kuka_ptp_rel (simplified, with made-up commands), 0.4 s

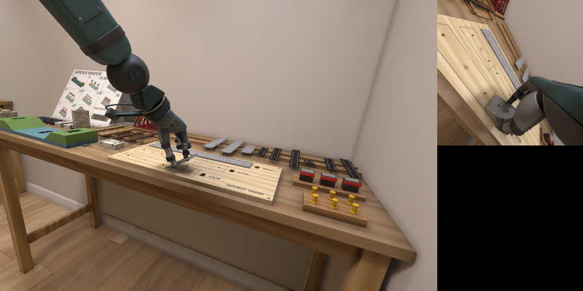R joints 67 56 84 -1 -29, 323 -633 39, -22 -23 -95, 71 -70 1, 24, tips 16 19 124, 15 72 125, 6 44 68. Torso joints 643. Base. Camera -167 -518 226, 88 -39 -27, -39 -92 8

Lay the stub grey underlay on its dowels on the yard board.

PTP_REL {A1 0.15, A2 0.84, A3 -0.35, A4 -0.64, A5 -0.50}
GRIP(9.2)
